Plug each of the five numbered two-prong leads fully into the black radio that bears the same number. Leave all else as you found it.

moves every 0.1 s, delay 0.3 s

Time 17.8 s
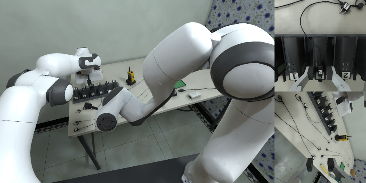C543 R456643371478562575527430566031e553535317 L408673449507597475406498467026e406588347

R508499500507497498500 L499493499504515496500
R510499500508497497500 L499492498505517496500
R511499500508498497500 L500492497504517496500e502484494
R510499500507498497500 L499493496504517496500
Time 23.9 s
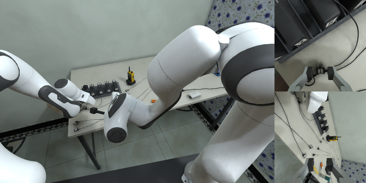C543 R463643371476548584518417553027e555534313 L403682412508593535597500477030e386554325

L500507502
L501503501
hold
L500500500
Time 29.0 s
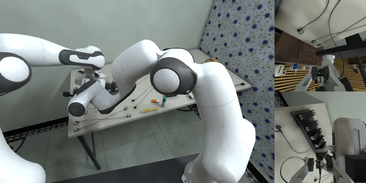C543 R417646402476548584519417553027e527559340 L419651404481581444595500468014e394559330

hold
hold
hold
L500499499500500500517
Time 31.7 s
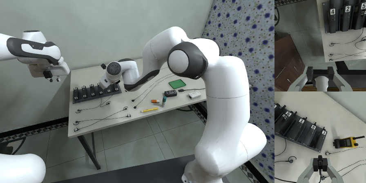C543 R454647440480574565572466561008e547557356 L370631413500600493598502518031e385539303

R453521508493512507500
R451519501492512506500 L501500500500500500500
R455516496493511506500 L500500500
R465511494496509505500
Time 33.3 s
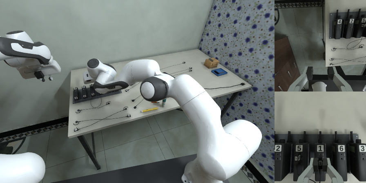C543 R421667455483587547594500533008e525600365 L359630413503600504596496528031e384539301

R500504500
R500504500
R500504500
R500504499
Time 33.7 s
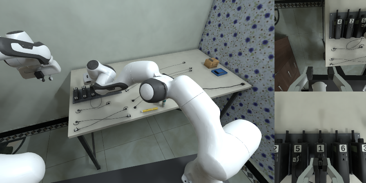C543 R421669454485587547595499532008e524602364 L359630413503600504596496528031e384539301

hold
hold
R500505499
R500508499
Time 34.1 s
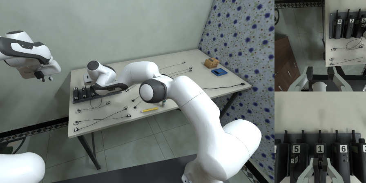C543 R422670455485587548595499532008e524602365 L359630413503600504596496528031e384539301

R500511499
R500512499
R500513499
R500514499
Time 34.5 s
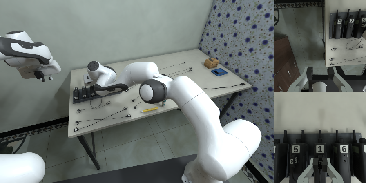C543 R422671455485586548595499532008e524603365 L359630413503600504596496528031e384539301

R500510499
R500505499
R500502499
hold
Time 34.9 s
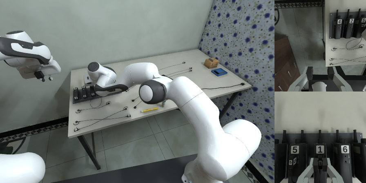C543 R421672455484586548595499532008e524604365 L359629413503600504596496528031e384539301

hold
R500500499
R500498499
hold
hold
R500498499500500500518
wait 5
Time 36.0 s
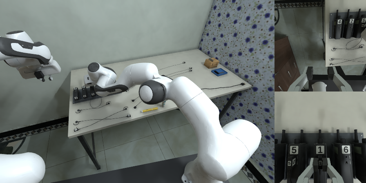C543 R422673455484586548595499532008e524604364 L359630413503600504596496528031e384539301

R500495498500500500504 L501499501501499499496
R501487492 L502498502502498499500
R501481480 L502496504504496498500
R502483464 L503494506505494497500
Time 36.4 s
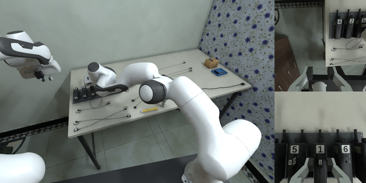C543 R422672454485587548595499532026e524603364 L359630413503600504596496528031e384539301

R502490453 L504493507506494497500
R502495450 L505493507507494497500
R501500449497500499500e506470489 L504493507506494497500
R499503448494499497500e505478491 L503493507506493496500
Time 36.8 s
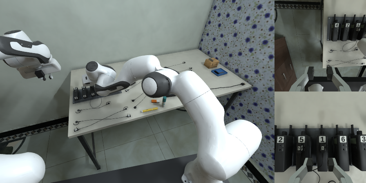C543 R422667448484586548595499532030e527589363 L360628414506599509594492532027e385538300

R498505449491498495500 L505493508506493496500
R496506448488497494500 L505493507506494496500
R495508448485497494500 L504493508506494496500
R493509449484497494500 L504493507507494496500
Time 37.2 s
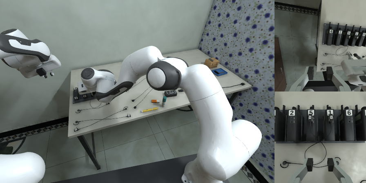C543 R423665423485588545595499532030e529575358 L362625418510598520589483541027e386537298

R490511449484497494500 L504493506506495496500
R487513449484497494500 L503495505504496497500
R484514451485496494500 L501498504502497498500
R480515453485496494500
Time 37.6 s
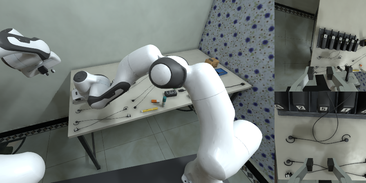C543 R421668401491596527593498537030e529572356 L364622421513594530584473548027e387537297

R475515458486497495500
R469517464489498497500
R468516474494499498500
R473513484
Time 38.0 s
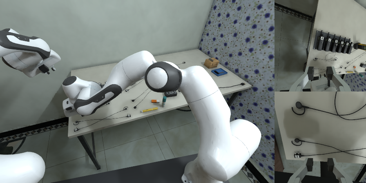C543 R414674379500600505591498542030e523579355 L364620423515593534580468550027e387536297

R482508493
R492504498500500501500
hold
hold
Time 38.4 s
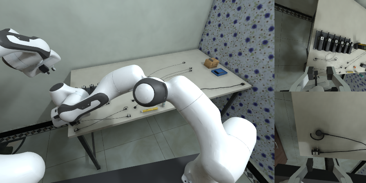C543 R402681367504600494590499544030e513593349 L364620423515593534581468550027e388537297

hold
hold
hold
R500499501
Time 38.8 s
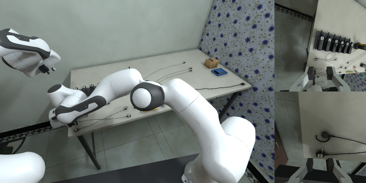C543 R400682367503600493590500544030e511596348 L364620422515593534581468550027e387536297

hold
hold
hold
R500506500
R500512500
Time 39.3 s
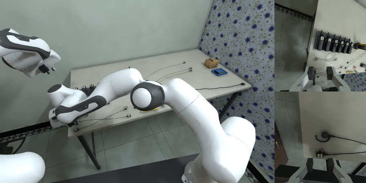C543 R400681367503600494590500544030e511595348 L364620423515593534581468550027e387536297

R500515499
R500514499
R500512499
R500509500500500500470
R500505500
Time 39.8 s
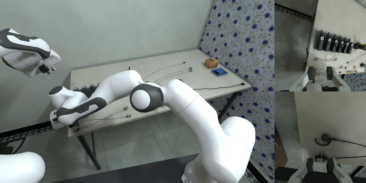C543 R400686367503600493590500544030e510598348 L364620423515593534581468550027e387537297

hold
hold
hold
hold
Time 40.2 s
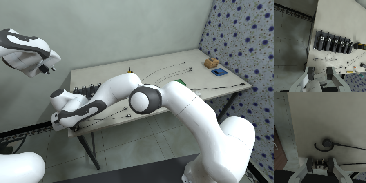C543 R400690367503600493590500544030e510600348 L364620423515593534581468550027e387537297

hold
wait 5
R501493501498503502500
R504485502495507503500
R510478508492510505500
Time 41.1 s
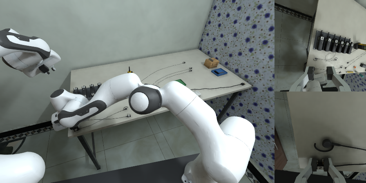C543 R400690367503600493590500544014e510600348 L364620423515593534581468550027e387536297

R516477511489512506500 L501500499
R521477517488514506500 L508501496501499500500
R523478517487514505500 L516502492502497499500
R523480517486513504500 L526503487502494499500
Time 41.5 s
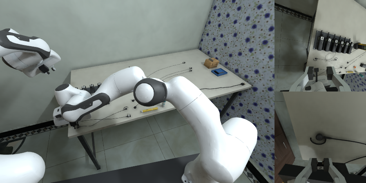C543 R403683369496599485594508533015e514594352 L364620422515593534581468550027e388537297

R523481518486513504500 L533505484502493499500
R524482519485513504500e533495522 L536506483503493498500
R524483520485512503500 L535507482503493498500
R524484521485512502500 L535507483503493498500
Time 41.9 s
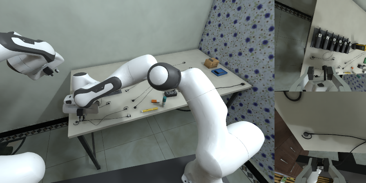C543 R412674376484594469598520510014e528585362 L373621418514591538577466554027e392535293

R523483520485512502500 L536507483503493498500
R523483521484512502500 L536508484502493498500
R523484521484511502500 L536508484502493498500
R522484522483510501500 L536509484503494498500
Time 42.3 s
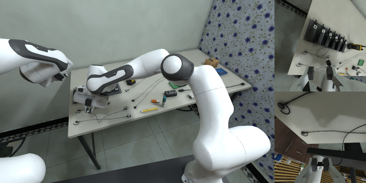C543 R423666385473585454596523487014e541583371 L389624411512589544569460561027e401532286

R521484523483510501500 L536510484503494498500
R518483525483510500500 L536511486503493498500
R513482525483509500500 L536512487503493498500
R498484521483508500500 L535515489503494497500
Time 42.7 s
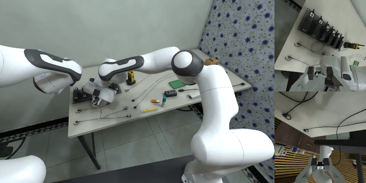C543 R432659394463572441592519465014e553583376 L405628404510586549561455566027e408531281

R484487515483508499500 L532517491503494497500
R480493506487506499500 L522515497502496498500
R484497500492503500500 L513512502502497499500
R488499499495502500500 L508510504
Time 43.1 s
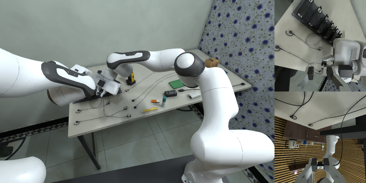C543 R436652404455557432587509451014e558589379 L419633399508584554553450569027e411532280

R493500498497502500500 L504506502
hold
L499501501500500499500
hold
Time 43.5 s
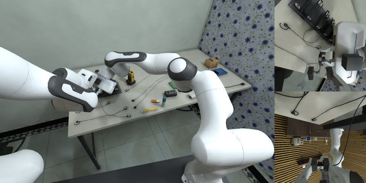C543 R428650405451547426583500445014e551595379 L426639398506582557547448571027e411533285

hold
hold
hold
hold
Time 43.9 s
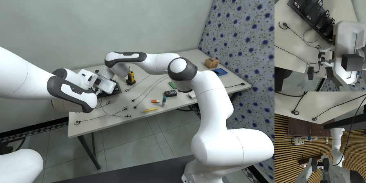C543 R428650405450547427583500444014e552595379 L426639399507582557547447571027e410533286

L499500500
hold
L500500500
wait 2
L499502501
L500504502501501500500
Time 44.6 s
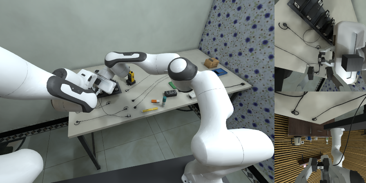C543 R428650405450547427583500444014e552595379 L426639399507582557547447571027e410533286

L501504503
L501503503501501500500
L500503502
L499504502501501499500
